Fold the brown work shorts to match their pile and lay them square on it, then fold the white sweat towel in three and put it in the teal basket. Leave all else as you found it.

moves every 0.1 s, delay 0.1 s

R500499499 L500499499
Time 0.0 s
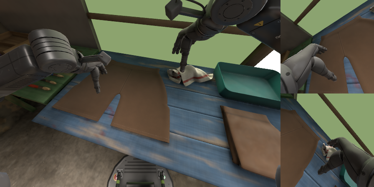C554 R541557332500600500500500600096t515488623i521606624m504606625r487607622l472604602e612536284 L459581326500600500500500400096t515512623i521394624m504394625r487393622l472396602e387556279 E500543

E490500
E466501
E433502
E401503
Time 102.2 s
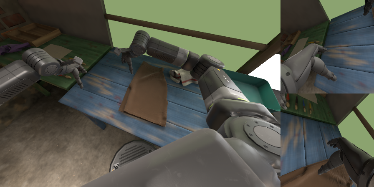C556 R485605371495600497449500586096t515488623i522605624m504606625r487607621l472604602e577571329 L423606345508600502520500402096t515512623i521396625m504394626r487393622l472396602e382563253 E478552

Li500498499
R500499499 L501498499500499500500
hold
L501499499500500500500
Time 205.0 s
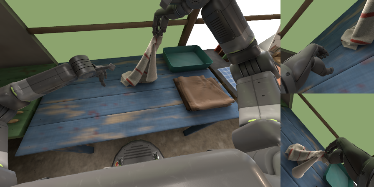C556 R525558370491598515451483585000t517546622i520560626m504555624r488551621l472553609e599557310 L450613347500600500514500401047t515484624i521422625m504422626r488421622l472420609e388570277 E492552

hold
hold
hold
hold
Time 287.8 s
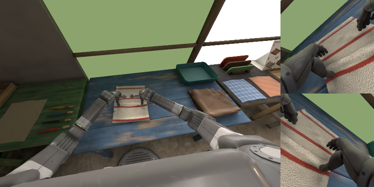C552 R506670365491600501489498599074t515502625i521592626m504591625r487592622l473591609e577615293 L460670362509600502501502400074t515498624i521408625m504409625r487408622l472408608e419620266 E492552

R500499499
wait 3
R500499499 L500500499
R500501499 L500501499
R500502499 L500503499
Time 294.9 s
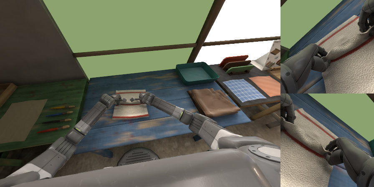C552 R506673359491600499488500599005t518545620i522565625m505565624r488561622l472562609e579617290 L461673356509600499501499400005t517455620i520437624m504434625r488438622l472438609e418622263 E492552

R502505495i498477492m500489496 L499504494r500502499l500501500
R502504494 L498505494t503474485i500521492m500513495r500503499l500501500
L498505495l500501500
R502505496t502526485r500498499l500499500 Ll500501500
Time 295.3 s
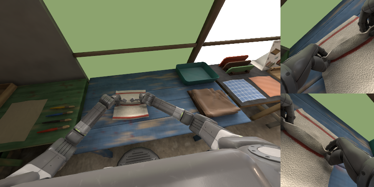C552 R506673358491600499488500599005t518545620i521565625m504564624r488561622l472562609e579618290 L461673355509600499501499400005t517456620i520438625m504434625r488440622l472439609e418622262 E492552

Rm500489496
Lm501514496
Ri499476491r500498500 Lt504473485
R502504497
Li500522492m501514495r500502500l500501500
Lt504472484i500522491
Lr500502500l500501500
Li501522491l500501500
Lt504472484
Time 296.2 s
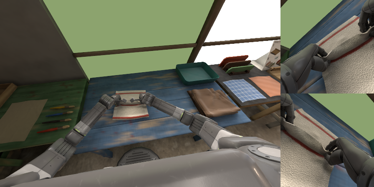C552 R506673358491600499488500599005t518545620i521565625m504564625r487560622l472561609e579618290 L461672355509600499501499400004t516456621i519438625m504435626r487441622l472441609e418622262 E492552

L499505497
R502501498 L499502497
R502498498 L499498497
R502494498 L499495497
R501491499t503527484m500489496l500499500 L499492498i499523491m500515494r500502500
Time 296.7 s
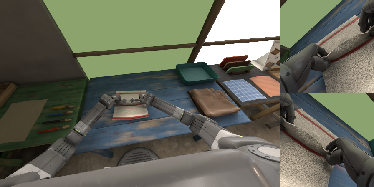C552 R506672357491600498488501599005t518545620i521565625m504564625r487560622l472561609e579618290 L461672354509600499501499400004t517456621i521438625m504435626r487442622l472441609e418622262 E492552

R501489500 L499490499t503471483
R501488500 L499488500l500501500
R501488500t503528484m501489496r500498500 L499488500t503470483
R501487500 L499487500r500501499
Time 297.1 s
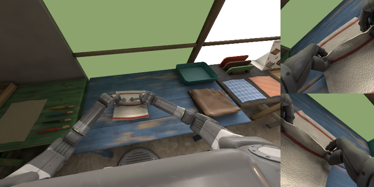C552 R506668357492600498488501599005t518544621i521565625m504564625r487559622l472560609e580617290 L461668354509600498501498400003t517456621i521438625m503437626r487444622l472442609e417621262 E492552

R500486500i499476491 L499486500i499523490m501514494
R500485499m500488495 L500485500t503470482i499524490r500501500l500501500
R500484499l500499500 L500484500
R500483500t502529483 L500483500
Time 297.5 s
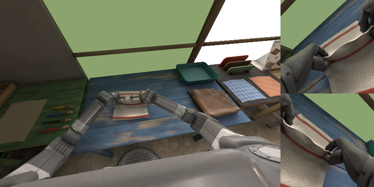C552 R506663357492600498488501599005t519544621i523564626m505564625r487558622l472560609e581616292 L461663354509600498501498400003t517456621i520438626m503437626r487444622l472443609e416620263 E492552

R500483501i497476490 L500482500
R500481501r500499499 L500481500
R501480500 L500480500
R501478500 L500479501
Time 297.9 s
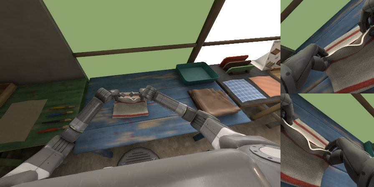C552 R506657358492600498488501599005t519544621i524564626m505563625r487558622l472559609e581614293 L461657354509600498501498400003t517456621i520438626m503437626r487445622l472443609e415619264 E492552

R501478501501500500500r500499500e503492508 L501477501501500500500
R501477502 L501476501
R501476502501500500500 L501475502501500501500
R500474502 L501475502501500501500
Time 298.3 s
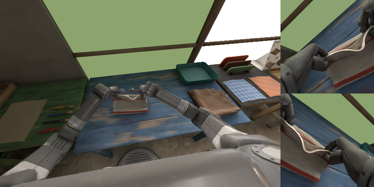C552 R506647359492600499488500599005t519544621i524564626m505563625r487558622l472559609e582611296 L461647355509600499501499400003t517456621i520438626m503437626r487445622l472443609e414617267 E492552

R501475502501500500500 L501475502
R501475503 L501475503501500500500
R502476504501500500500 L502476503
R501476505502499500500 L502477504502499500500
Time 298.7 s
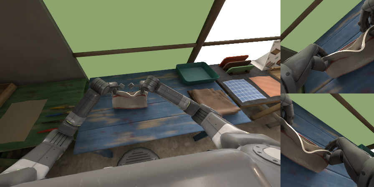C552 R507639360492600500488499599005t519544621i524564626m505563625r487558622l472559609e582609298 L461639356508600500501500400003t517456621i520438626m503437626r487445622l472443609e414615270 E492552

R502477506502499500500 L503478505
R503479508502498500500 L503478507502498500500
R505479511502498500500 L504479509503498500500
R506481512502498500500 L506480510503498501500
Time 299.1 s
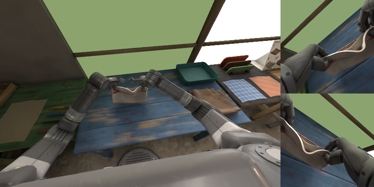C552 R507630363491600502487497599004t520544621i524564626m505564625r487558622l472559609e582606301 L462630359508600503502502400003t517456621i520438626m503437626r487445622l472443609e415613274 E492552

R506481514503499500500 L507482511502498501500e506490515
R507482515503499500500 L507482513502498500500
R507483516502499501500 L507484514502498500500
R507484515502498500500 L507484514502498500500
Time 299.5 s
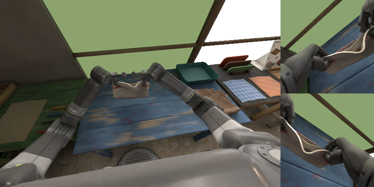C552 R510623369491599505485493599004t520544621i524564626m505564625r487558622l472559609e583602304 L465623364507600506505506400003t517456621i520438626m503437626r487445622l472443609e418609280 E492552

R507485516502498500500e504488508 L507485514502498501500
R507485516502499500500 L507486513502499500500
R507487515502499500500 L507487513502499500500
R506487515502499500500 L507487513502499500500
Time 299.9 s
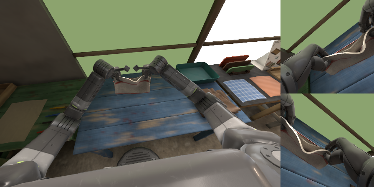C552 R512617375491599507482491598004t520545621i524564626m505564625r487558622l472559609e584598307 L468617370507599509507508401003t517456621i520438626m503437626r487445622l472443609e422606285 E492552

R506488515502499500500 L507488513502498501500
R506488514 L506489512502498500500r500501500
R506489514502499500500 L506490512502499500500
R506490513 L505490511502499500500
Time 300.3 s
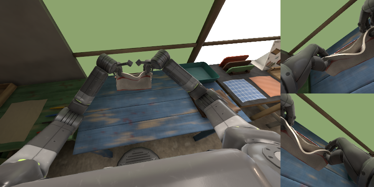C552 R515613382491599509481489598004t520545621i524564626m505564625r487557622l472559609e584595309 L471613376506599511509511401003t517456621i520438626m503437626r487445622l472443609e426602289 E492552

R504493508 L504493507
hold
hold
hold
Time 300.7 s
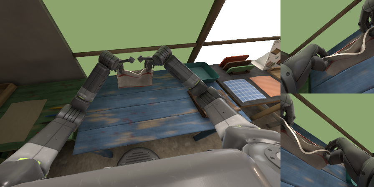C552 R517610386491599510480488597004t520545621i524564626m505564625r487557622l472559609e584593310 L472611379506599513510512401003t517456621i520438626m503437626r487445622l472443609e428600292 E492552

hold
hold
R499499499
hold
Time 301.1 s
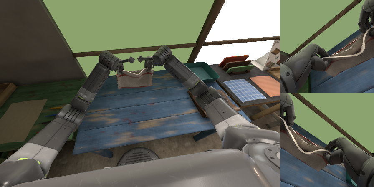C552 R517610386491599511480488597004t520545621i524564626m505564625r487557622l472559609e584593310 L472611379506599513510512401003t517456621i520438626m503437626r487445622l472443609e428600292 E492552

L498498498
R499498498
hold
L500499499
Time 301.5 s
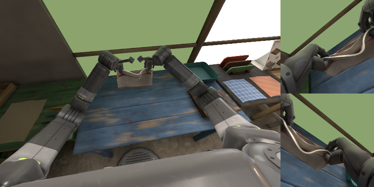C552 R516610386491599510480488597004t520545621i524564626m505564625r487557622l472559609e584593310 L472610379506599513510512401003t517456621i520438626m503437626r487445622l472443609e428600292 E492552

hold
hold
hold
hold
B500499500
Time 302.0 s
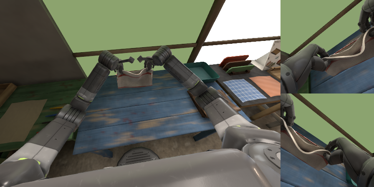C552 R516610386491599510480488597004t520545621i524564626m505564625r487557622l472559609e584593310 L472611379506599513510512401003t517456621i520438626m503437626r487445622l472443609e428600292 E492552

B500496500
R500499499 B500490500
B500484500
B500478500
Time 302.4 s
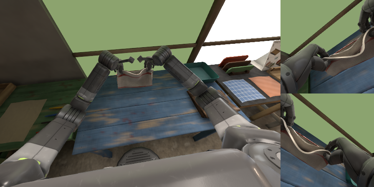C552 R517610386491599511480488597004t520545621i524564626m505564625r487557622l472559609e585593310 L472611379507599513510512401003t517456621i520438626m503437626r487445622l472443609e429600292 E492552

B500473500
B501468501
B501463501
B500458500
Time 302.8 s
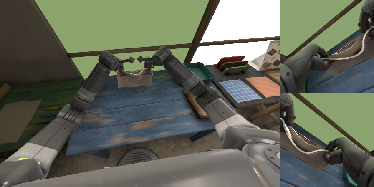C552 R517610386491599511480488597004t520545621i524564626m505564625r487557622l472559609e584593310 L472611379506599513510512401003t517456621i520438626m503437626r487445622l472443609e429600292 E492552

B500454500
B501450500
B501446500
B500443500
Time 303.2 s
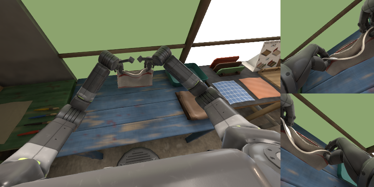C552 R517610386491599511480488597004t520545621i524564626m505564625r487557622l472559609e587593311 L472610379506599513510512401003t517456621i520438626m503437626r487445622l472443609e432600292 E492552

B500440501
B501438501
B501437500
B501436500
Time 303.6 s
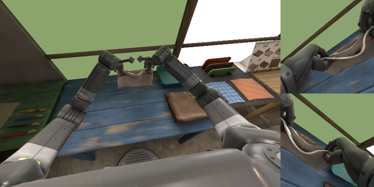C552 R516610386491599511480488597004t520545621i524564626m505564625r487557622l472559609e584593310 L472610379506599513510512401003t517456621i520438626m503437626r487445622l472443609e428600292 E492552

B500435501
B500435501
B501434500
B501436500
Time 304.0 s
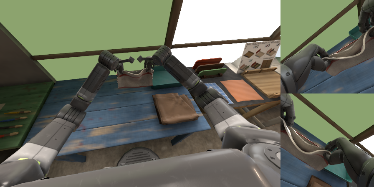C552 R516610386491599510480488597004t520545621i524564626m505564625r487557622l472559609e584593310 L472611379506599513510512401003t517456621i520438626m503437626r487445622l472443609e428600291 E492552

B501438501
B500439501
B500441500
B501445500
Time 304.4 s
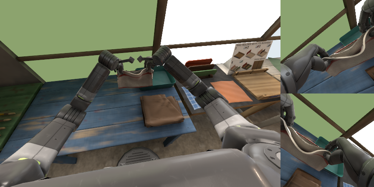C552 R516610386491599510480488597004t520545621i524564626m505564625r487557622l472559609e587593310 L472611379506599513510512401003t517456621i520438626m503437626r487445622l472443609e431600292 E492552

B501448500
B500451501
B500456501
B501461500
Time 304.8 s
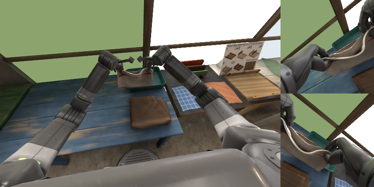C552 R516610386491599510480488597004t520545621i524564626m505564625r487557622l472559609e583593310 L472611379506599513510512401003t517456621i520438626m503437626r487445622l472443609e428600291 E492552

B501465500
B500470500
B500475500
B500481500
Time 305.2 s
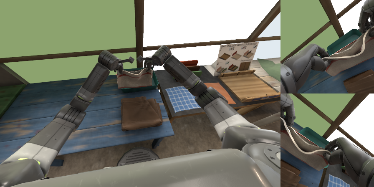C552 R516610386491599510480488597004t520545621i524564626m505564625r487557622l472559609e584593310 L472611379506599513510512401003t517456621i520438626m503437626r487445622l472443609e428600291 E492552

B500487500
B500493500
hold
hold
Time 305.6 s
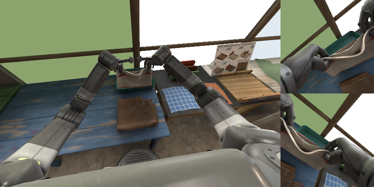C552 R516610386491599510480488597004t520545621i524564626m505564625r487557622l472559609e582593310 L471610379506599513510512401003t517456621i520438626m503437626r487445622l472443609e427600291 E492552

hold
hold
hold
hold
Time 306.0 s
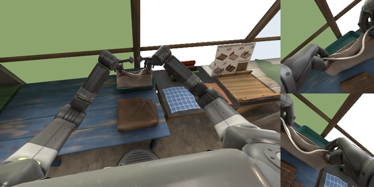C552 R516610386491599511480488597004t520545621i524564626m505564625r487557622l472559609e584593310 L472611379506599513510512401003t517456621i520438626m503437626r487445622l472443609e428600292 E492552

hold
hold
hold
hold
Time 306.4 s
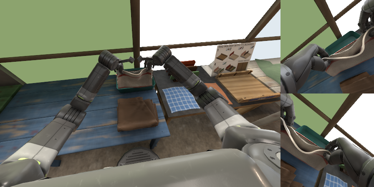C552 R516610386491599511480488597004t520545621i524564626m505564625r487557622l472559609e584593310 L472611379506599513510512401003t517456621i520438626m503437626r487445622l472443609e428600292 E492552

R499498499 L499499499
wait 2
L499498498
Re499503502 Le500502502
Re499504503 Le501504503
R500498498e499506504 Le501505504
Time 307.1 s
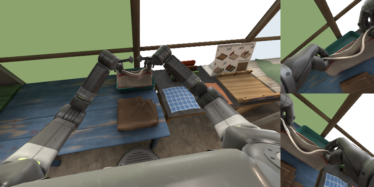C552 R516609386491599510480488597004t520545621i524564626m505564625r487557622l472559609e583592310 L472609379506599513510512401003t517456621i520438626m503437626r487445622l472443609e428600292 E492552

Re499505504 L500497499e501505505
Re498507504 Le501506506
Re498508505 Le501507506
R499498499e498508506 Le501508507
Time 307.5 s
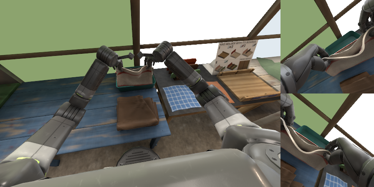C553 R516604385491599511480488597004t520545621i524564626m505564625r487557622l472559609e583590311 L472605379506599513510512401003t517456621i520438626m503437626r487445622l472443609e428597293 E492552

R499498499e498509507 Le501509508
Re497510507 Le501509509
Re497511508 Le502510509
Re497511508 L500497499e502511510
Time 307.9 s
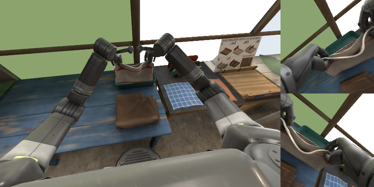C553 R516597384491599510480488597004t520545621i524564626m505564625r487557622l472559609e583586312 L472597377506599513510512401003t517456621i520438626m503437626r487445622l472443609e429594295 E492552

Re497512509 Le502511511
R500497499e497512510 Le502511511
Re497512510 L499498499e502511511
Re496512510 Le502511511
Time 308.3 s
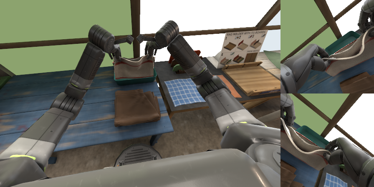C554 R517587382491599511480488597004t520545621i524564626m505564625r487557622l472559609e582582313 L473588375506599513510512401003t517456621i520438626m503437626r487445622l472443609e430589296 E492552

Re496512510 Le502510511
Re496512510 Le502510511
Re496511510 Le502510512
Re496511511 Le502510512
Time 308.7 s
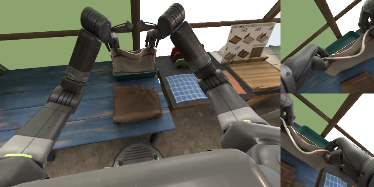C556 R517576378491599511480488597004t520545621i524564626m505564625r487557622l472559609e581577314 L473577371506599513510512401003t517456621i520438626m503437626r487445622l472443609e431584298 E492552

Re496511511 Le502510512
R499498498e496511511 Le502510512
Re495511511 Le502509512
Re495511511 Le502509512
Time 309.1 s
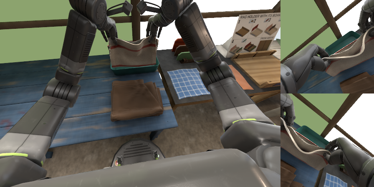C558 R518566373491599511481488597004t520545621i524564626m505564625r487557622l472559609e580571314 L474567367506599513510512401003t517456621i520438626m503437626r487445622l472443609e432577299 E492552

Re495510511 Le503509513
R500499499e495510512 Le503509513
Re495511512 Le503509513
Re494510512 Le502509513
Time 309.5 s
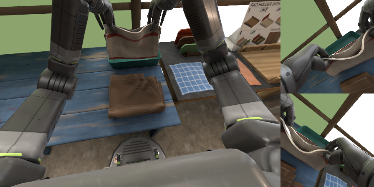C560 R519557369491599511481488597004t520545621i524564626m505564625r487557622l472559609e580565313 L475557362506599513510512401003t517456621i520438626m503437626r487445622l472443609e434571298 E492552

Re494510512 L499499498e503508513
Re495509511 Le503508512
Re495507510 L500499499e502506510
R499499499e496506508 L500499499e500504508
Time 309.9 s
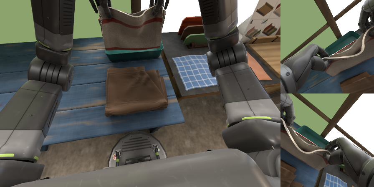C563 R520546362491599511481488597004t520545621i524564626m505564625r487557622l472559609e578558312 L476546356506599513509512401003t517456621i520438626m503437626r487445622l472443609e436564297 E492552

Re497505506 Le496501506
R500500499 L499500499
R500500499e498504503 Le493499503
Re498504503
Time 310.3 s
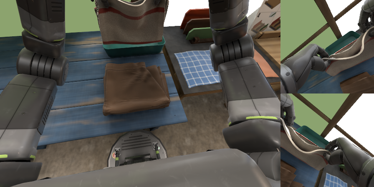C564 R520542360491599511481488597004t520545621i524564626m505564625r487557622l472559609e578556311 L476542353506599513509512401003t517456621i520438626m503437626r487445622l472443609e436560297 E492552

hold
hold
hold
hold
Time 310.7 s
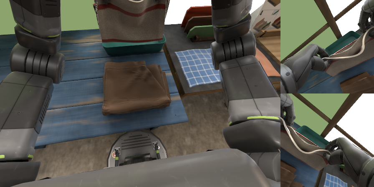C565 R521540359491599511481488597004t520545621i524564626m505564625r487557622l472559609e577555311 L476541352506599513509512401003t517456621i520438626m503437626r487445622l472443609e435558297 E492552

hold
hold
hold
hold
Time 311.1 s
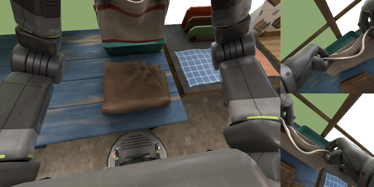C565 R521541359491599511481488597004t520545621i524564626m505564625r487557622l472559609e577555311 L476541352506599513509512401003t517456621i520438626m503437626r487445622l472443609e435558297 E492552

hold
hold
hold
hold
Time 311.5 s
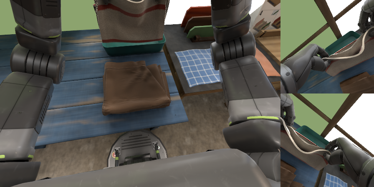C565 R521541359491599511481488597004t520545621i524564626m505564625r487557622l472559609e577555311 L476541352506599513509512401003t517456621i520438626m503437626r487445622l472443609e435558297 E492552

hold
R500499505501500500500e505497499 L500500505501500500500e493496499
R500499512502500500500e508493499 L500500512502500500500e489491499
R500499516503500500500e506494499 L499499516503500500500e488489499
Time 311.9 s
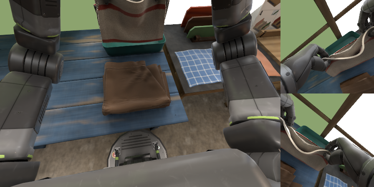C565 R521541361491599511481487597004t520545621i524564626m505564625r487557622l472559609e578554311 L476541354506599514509513401003t517456621i520438626m503437626r487445622l472443609e434557297 E492552

R499500516 L499499517503500500500e490489499
R500500517503500501500 L499499517503500500500e490489498
R500500518504500501500 L499500518503500500500e492489498
R500500520504500501500 L499500520503500500500e493489498
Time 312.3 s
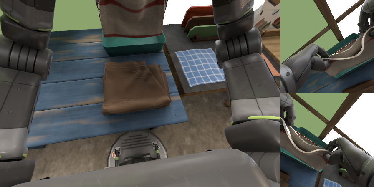C565 R521541368490598515481484597004t520545621i524564626m505564626r487557622l472559609e579553311 L476541361506598517509517402003t517455621i520438626m503437626r487445622l472443609e430552296 E492552

R499500521503500500500 L499501521504500500500e495489499
R499501522504500500500 L499501522504499500500e499493500
R499501524505500501500 L499501523504499500500
R499502525505500501500 L499501524505500500500
